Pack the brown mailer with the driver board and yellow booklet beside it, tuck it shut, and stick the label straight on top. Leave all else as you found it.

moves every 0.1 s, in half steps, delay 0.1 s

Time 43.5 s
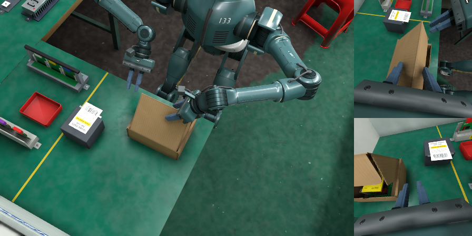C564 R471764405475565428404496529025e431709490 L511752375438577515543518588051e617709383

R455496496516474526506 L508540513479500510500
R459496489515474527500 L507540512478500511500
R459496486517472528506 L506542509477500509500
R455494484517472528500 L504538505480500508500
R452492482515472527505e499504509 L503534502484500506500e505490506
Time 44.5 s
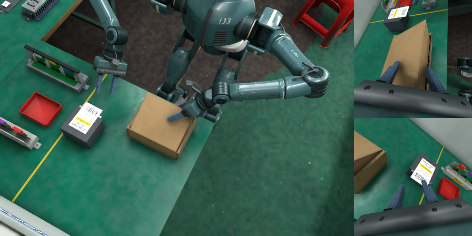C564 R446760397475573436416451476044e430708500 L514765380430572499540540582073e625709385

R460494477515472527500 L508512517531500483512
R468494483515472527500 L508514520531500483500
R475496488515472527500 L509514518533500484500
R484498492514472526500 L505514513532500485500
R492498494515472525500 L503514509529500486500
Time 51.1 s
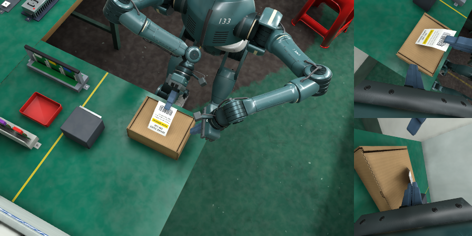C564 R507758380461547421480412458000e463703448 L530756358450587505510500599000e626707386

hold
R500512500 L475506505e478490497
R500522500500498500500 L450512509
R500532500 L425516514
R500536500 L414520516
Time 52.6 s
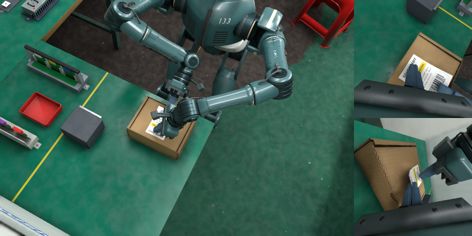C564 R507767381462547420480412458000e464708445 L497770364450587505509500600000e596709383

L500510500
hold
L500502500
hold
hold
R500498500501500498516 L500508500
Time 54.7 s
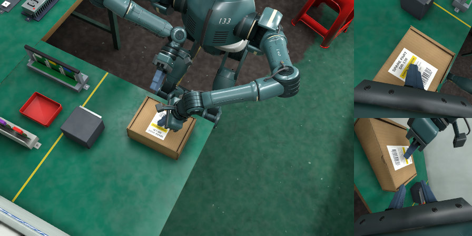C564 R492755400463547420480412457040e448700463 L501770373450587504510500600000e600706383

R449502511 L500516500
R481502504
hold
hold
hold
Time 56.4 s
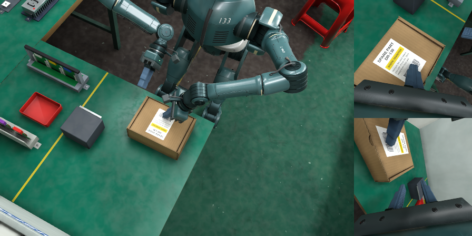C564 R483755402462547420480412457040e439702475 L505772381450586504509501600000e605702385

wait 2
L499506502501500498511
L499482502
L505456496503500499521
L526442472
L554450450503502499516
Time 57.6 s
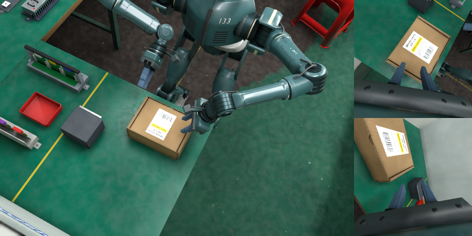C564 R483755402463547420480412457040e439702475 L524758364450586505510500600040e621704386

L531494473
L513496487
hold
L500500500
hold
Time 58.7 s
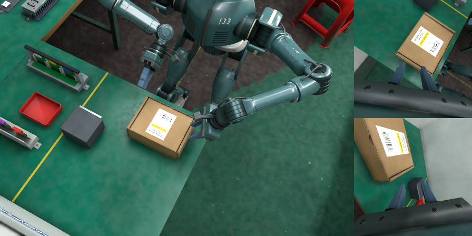C564 R483755402462547420480412457040e439702475 L530757359450587505510500600040e626706386

done
